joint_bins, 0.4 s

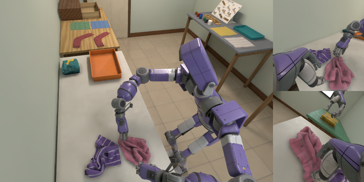R joints 115 28 -90 75 113 -57 -51, 574 -17 63, 0 2 -100, 4 100 2, 46, tips 15 16 124, 21 77 125, 4 78 125, -13 77 122. L joints 106 73 -68 98 116 -58 4, 520 247 176, -21 -49 -85, -92 40 0, 29, tips 15 -25 124, 21 -69 125, 4 -69 125, -13 -69 122. Torso joints 342. Base. Camera 704 521 1034, -24 -66 -71, -96 29 5

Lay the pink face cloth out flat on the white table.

125 127 128 126 127 130 126 123 128 128 128 128 128 128 128 128 128 128 128 128 128 128 128 128 128 128 128 77 128 128 128 128 128 128 128 128 128 128 128 128 128 128 128 128
